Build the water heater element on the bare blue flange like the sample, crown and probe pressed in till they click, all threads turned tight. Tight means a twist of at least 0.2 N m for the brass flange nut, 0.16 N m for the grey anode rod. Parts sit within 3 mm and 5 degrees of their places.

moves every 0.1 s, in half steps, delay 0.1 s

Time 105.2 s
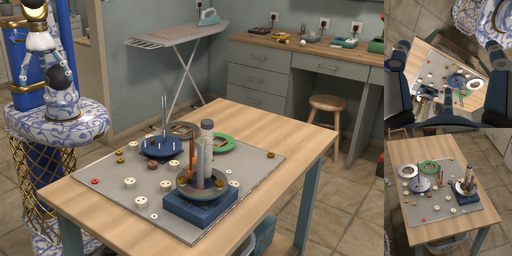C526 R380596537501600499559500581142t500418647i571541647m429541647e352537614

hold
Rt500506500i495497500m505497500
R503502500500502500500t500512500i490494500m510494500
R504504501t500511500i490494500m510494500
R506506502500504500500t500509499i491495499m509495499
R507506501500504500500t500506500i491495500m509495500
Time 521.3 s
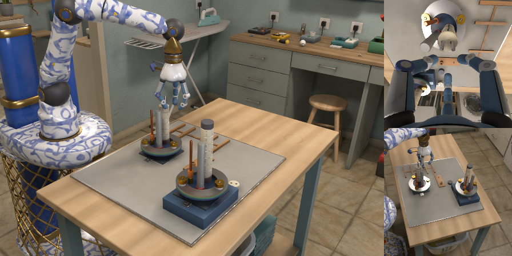C526 R487624540501600496593501536044t500470646i526515647m474515646e409548544

R567566421492526494500t500499501
R562566421492528494500
R562568421494532492500
R562568421492534491500
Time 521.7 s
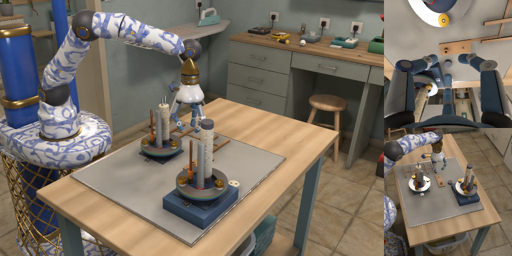C526 R501638523503600492599499516046t500469647i527515647m473515646e422560536

R557566423492532491500
R549554436494526492500
R534540453495518493500
R518522476497510495500
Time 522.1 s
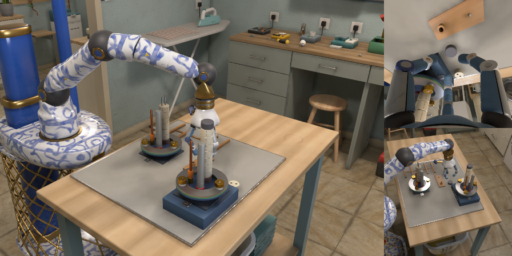C526 R513651508505599487600495495046t500469647i527515647m473515646e432573532

hold
hold
R500498500
hold
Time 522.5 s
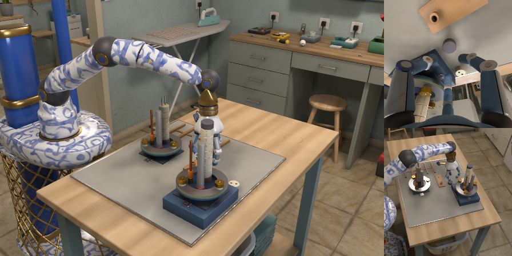C526 R514653506506599486599493492046t500469647i527515647m473515646e433573532

B506504499
B515509497
B522513496
B521513496
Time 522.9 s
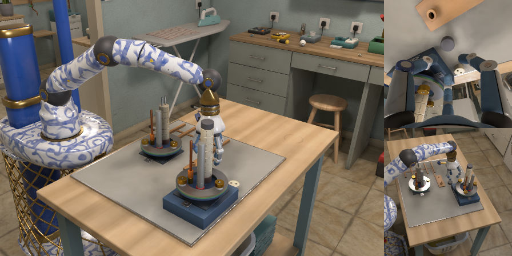C526 R517653505506599486599492492046t500469647i527515647m473515646e436573532

B514509497
hold
R497498500500500500500
hold
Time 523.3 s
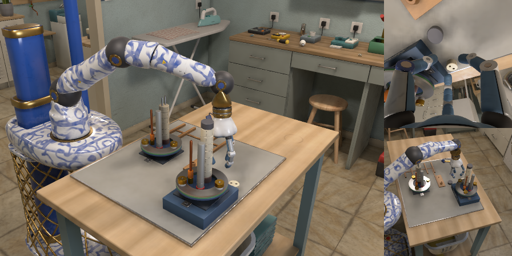C526 R524653503506599486599493491046t500469647i527515647m473515646e443573530

hold
hold
hold
R518514478498508499500
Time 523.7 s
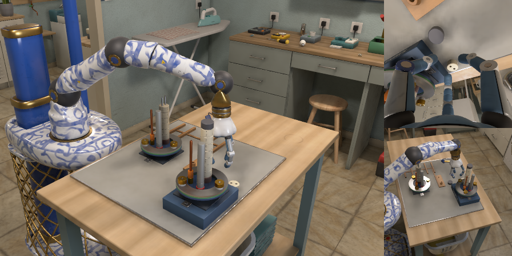C526 R524653503506599486599493491046t500469647i527515647m473515646e443573530

R537528455497516495500
R545536446497520495500
R539530452497518495500
R524520471497510497500
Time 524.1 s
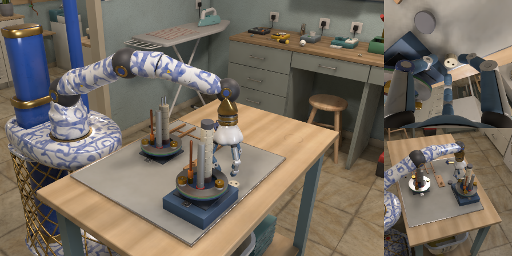C526 R531659494506598484597490479046t500469647i527515647m473515646e451589529

hold
hold
hold
R500518497500500497500
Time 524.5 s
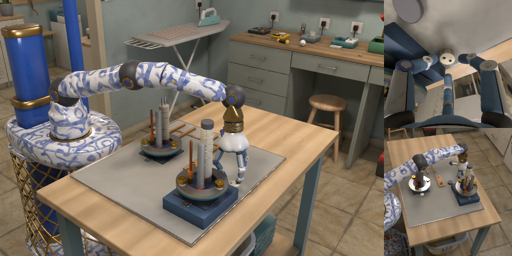C526 R533660491507598483597489477046t500469647i527515647m473515646e452591529

R500536497
R500536497
R501526498
R500512500
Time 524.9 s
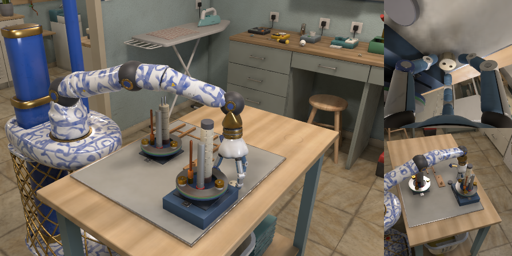C526 R533667491508598483597488477046t500469647i527515647m473515646e452593528

hold
hold
hold
Rt500504500i497498500m502499500
R500500500t500506500i495497500m504498500
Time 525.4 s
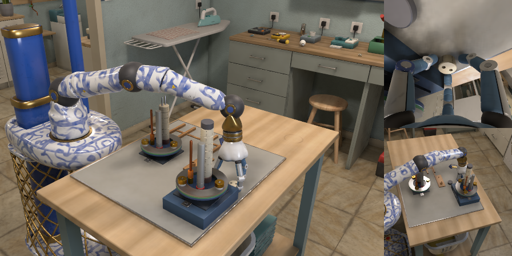C526 R533668491508598482597488477046t500469647i527515647m473515646e452593528

Rt500506500i495497500
Rt500506499i495497499m504498500
Ri495498499m504498500
Rt500501500m504498500
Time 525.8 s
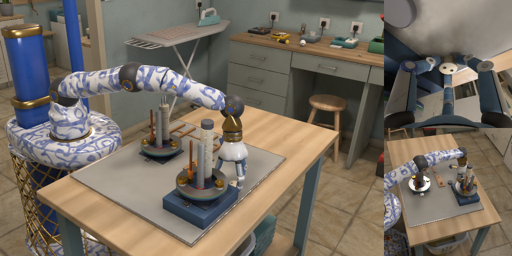C526 R533668491508598482597488477035t500475647i522513647m477513646e452593528

Rt500502499i498499499m502499499
Rt500505498i494496497m506497497
Rt500509496i490494495m509494495
Rt500509496i489493495m510494495
Rt500507497i491495496m508495497
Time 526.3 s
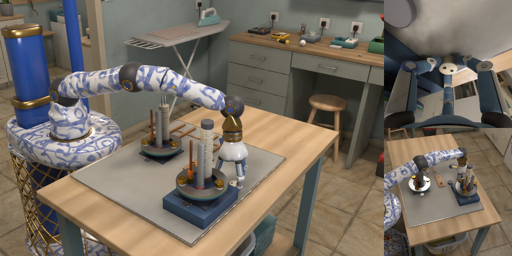C526 R533668491508598482597488477031t500477646i521512646m479512646e452593528

Rt500506498i493496497m506497498
hold
Rm506496498
hold
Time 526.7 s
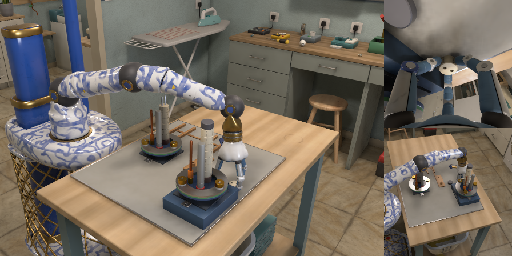C526 R533668491508598482597488477031t500477646i521512646m479512646e452593528

R500494500
R500474500t500505499i494496498m505497498
R495450503t500504499i495496498
R475440524500488500500
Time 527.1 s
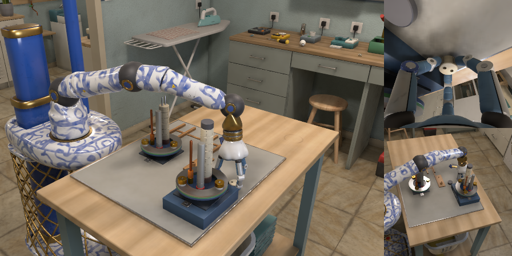C526 R533666491508598482597488477031t500477646i521512646m479512646e452592528

R453440547500474503500m504498498
R436434562502466504500t500505498m505497498
R429430571502462504500i494496498
R425430573503460503500t500506498i493496498m506496498
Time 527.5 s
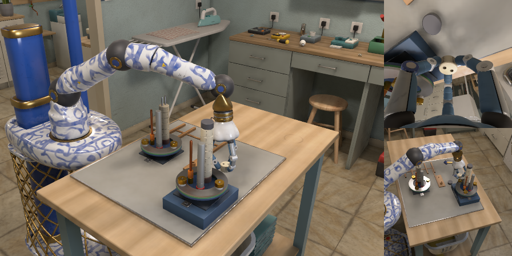C526 R523651501510598484599489497032t500477647i521512646m479513646e437566531

R425432575503458503500
R426432574503458503500i493496497e416428524
R428432575503460503500
R426432574503460503500
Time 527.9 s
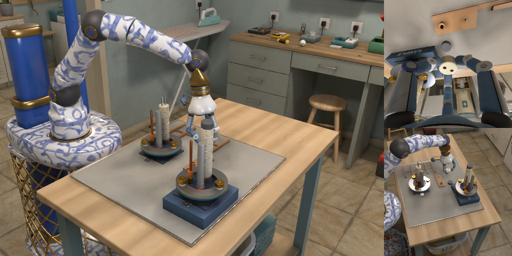C526 R507636518514598488596489527031t500477647i521512647m479512646e418549538

R426430577504458501500
R425430575504458501500
R425434575502458501500
R426436577502458501500
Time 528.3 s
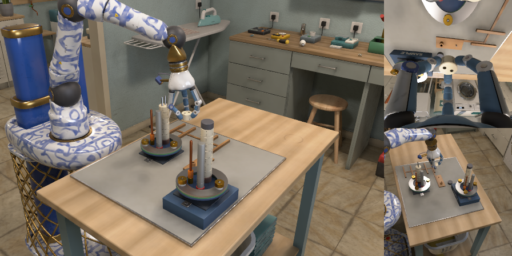C526 R491621534518598494583489555031t500477647i521512646m479512646e399539553

R429440574501460498500
R439450561501466498500
R453464547500474500500
R474480525502486501500
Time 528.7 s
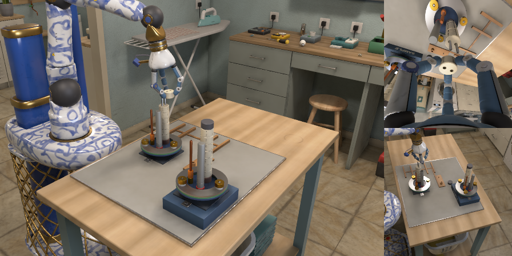C526 R476610549520598497565488575031t500477647i521512646m479512646e385536574

R492492509502494501500
hold
R501500498502500501500
R500502500
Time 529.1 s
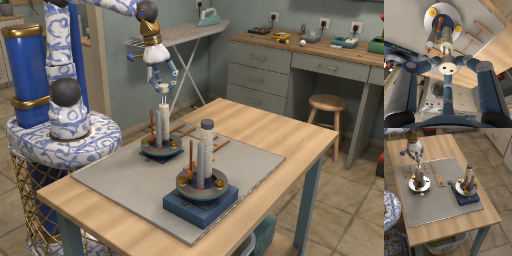C526 R474608551520598499562489578031t500477647i521512646m479512646e385536575

R501514496501502508500
R501528493500502513500
R502530494500500510500
R498524499501500506500i494495497m505497498
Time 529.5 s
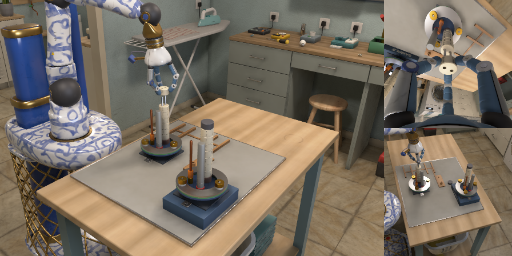C526 R474612550514599499563492577031t500477647i521512646m479512646e388536569

hold
R500504500
R500500500
hold
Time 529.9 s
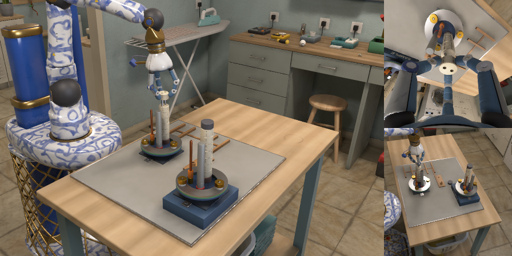C526 R474615550512599499563493577031t500477647i521512646m479513646e389536568

hold
hold
R500516500
R500530500
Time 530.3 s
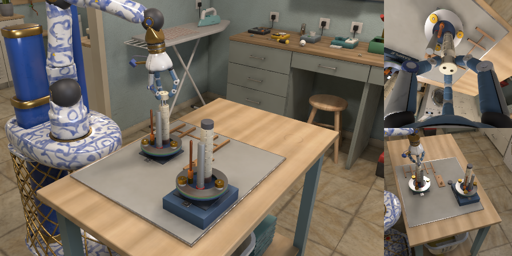C526 R474615550512599499563493577031t500477647i521511646m479513646e389536568

R500530500
R498522499
R500512500
hold
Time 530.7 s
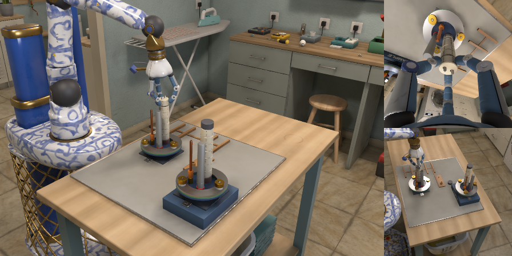C526 R474621550512599499563493577031t500477647i521511646m479513646e390536567

hold
R500498500t500504498i495497498m503497499
Rt500501500i498499500m501499500
R498498499t500499500i501500500m500501500
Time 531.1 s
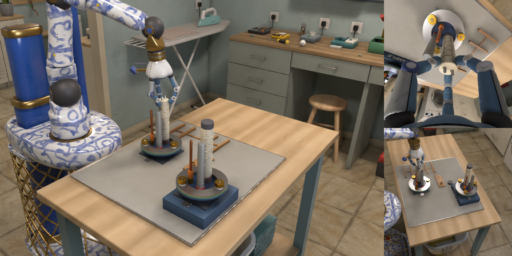C526 R474621550512599499563493577031t500477647i521511646m479512646e390536567

R501494498t500499500i501501500m499501500
R504478498499502502500t500498500i502501500m498501500
R515466494500504503500t500498500m498501500
R544478484502514504500t500494500i504502500m495502500
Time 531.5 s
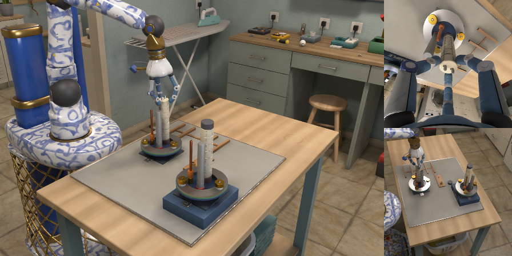C526 R475618550512599498564494577036t500475647i524513647m477514646e391536566

R571504468502524507500i503502499m496502500
R582538448503526505500i502502500
R578566434502526501500
R568582427502528501500
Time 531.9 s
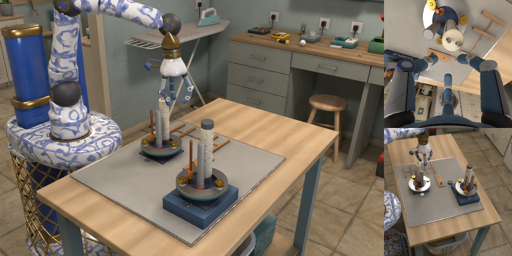C526 R489621541507600500576495565045t500469647i526515646m473516646e408542545

R564588423502528501500
R559590422500528503500
R555592421501528506500
R555594421501528506500
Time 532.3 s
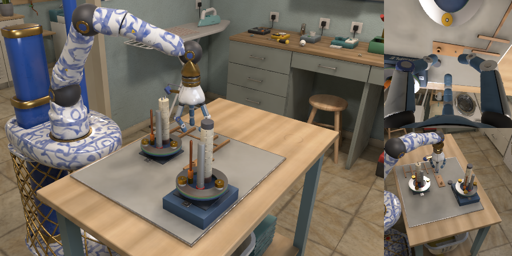C526 R503640525503600500588497547045t500469647i527515647m473516646e426556532

R552592424499528504500
R542578436499524502500
R531558453498516499500
R517530473497508497500
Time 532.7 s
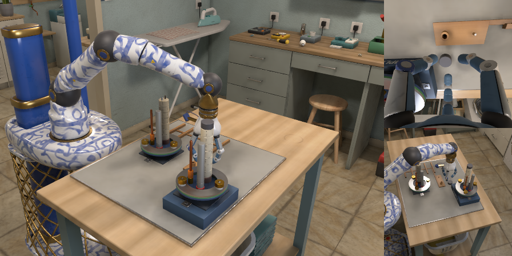C526 R513659510499600501595501530045t500469647i527515647m473516646e438572525

hold
hold
hold
hold
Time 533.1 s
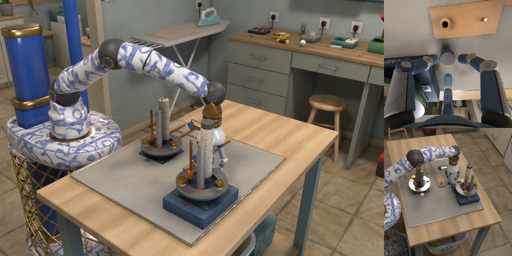C526 R515661508500600500596500528045t500469647i527515647m473516646e439573525

hold
hold
R500498500
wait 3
R497518500502502501500
R496536502
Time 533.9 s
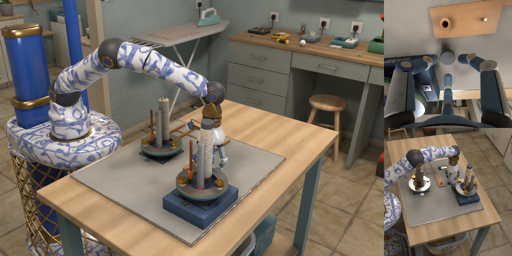C526 R515661508500600500596500528045t500469647i527515647m473516646e439574525

R497538500
R499528502
R499514502
hold
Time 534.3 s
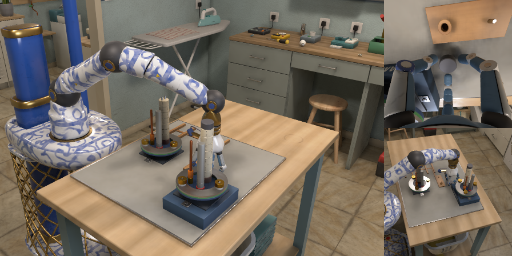C526 R514668508499600500596500527045t500469647i527515647m473516646e440576524

hold
hold
Rt500506500i495498500m504497501
Rm508495501
Rt500506500i495497500m504498500
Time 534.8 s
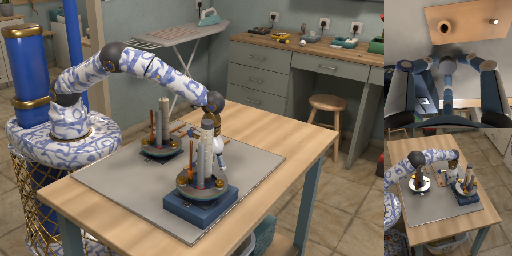C526 R514669508500600500596500527041t500472647i525514647m475515647e440576524

Rt500504500i496497500m505497500
Rt500509497i490494496m510494496
Rt500515493i482489490m519489490
Rt500516492i480489489m520488488
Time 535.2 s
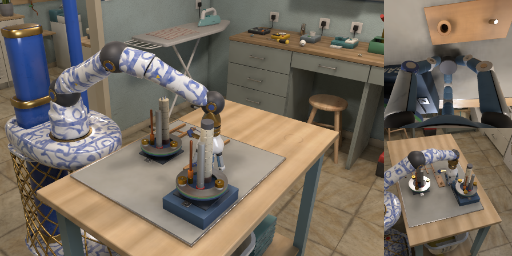C526 R514669508500600500596500527031t500477647i520512647m480512647e440576524

Rt500513494i483491492m517490491
Ri484491492
Rt500514494i483490491m517489491
Rt500515493i482490490m518489490
R500484500i481490490
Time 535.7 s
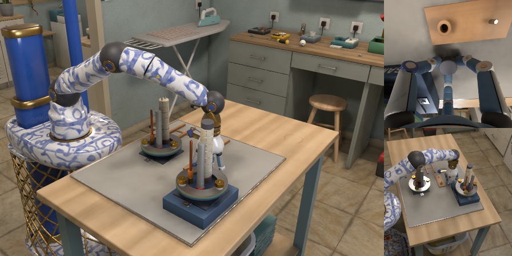C526 R514669508500600500596500527029t500477646i520511646m480512646e440576524

R500458500t500516493m519488490
R487436513500498500500i480489489m520488488e475466505
R468424533500494500500t500517492i479489488m521487488
R455414551500492500500t500518491i478488487m522487487
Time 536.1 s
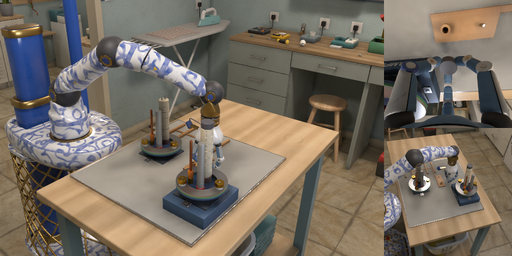C526 R511656511500600500596500529029t500477646i520511646m480512646e435568526

R445406564500490500500t500519491i477487487m523486486
R441402568502486501500
R438402568502484501500i476487486m524485485
R439402571502484501500
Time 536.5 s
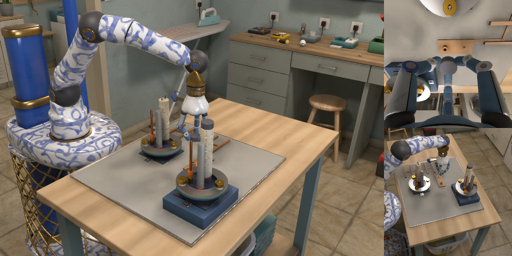C526 R500638524501600500593499537029t500478646i519511646m480512646e424555533

R437404573503484503500
R435408573503482503500
R432414573500480503500
R433430569500482503500
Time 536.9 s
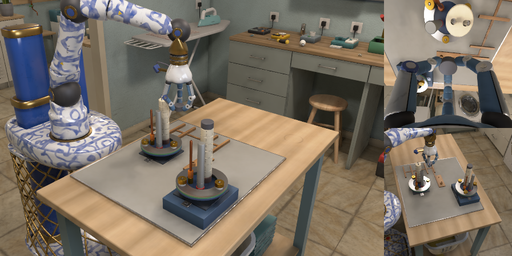C526 R484616541501600499587500550029t500478646i519512646m480511646e404540550

R440452560502484501500
R458474541502488501500
R480490518
hold
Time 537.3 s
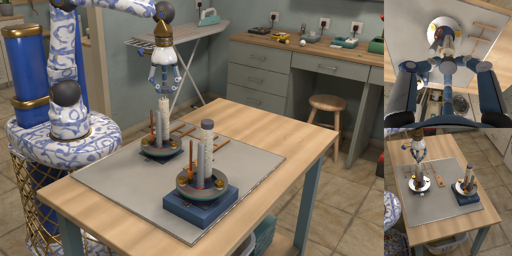C526 R475609550501600499582500557029t500478646i519512646m480511646e395537561

hold
R500498500502500501500
hold
hold
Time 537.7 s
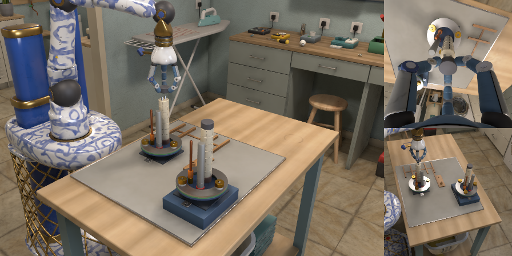C526 R475609550500600500582500557029t500478646i519512646m480511646e395537560

R496512502
R493524502
R494518501
hold
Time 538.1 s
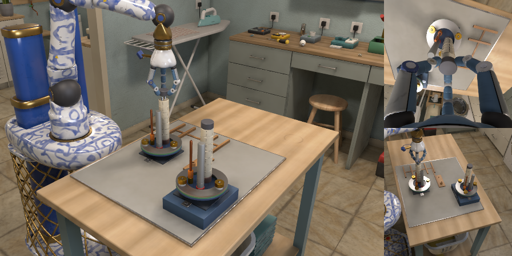C526 R474613550500600500582500557029t500478646i519512646m480511646e395537561

hold
Ri477487487m524486486
R500500500500502500500
R500502500500516500500
R500504500500532500500
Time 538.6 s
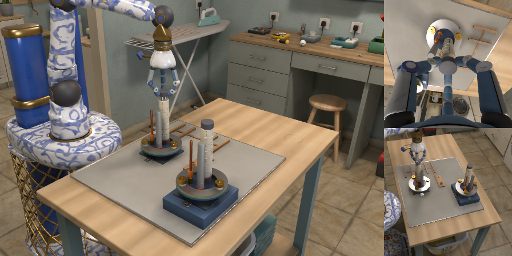C526 R474613550500600500585500553029t500478646i519512646m480512646e395537561

R500506500500538500500
R500506500500538500500
R498506499500538500500
R500506500500538500500
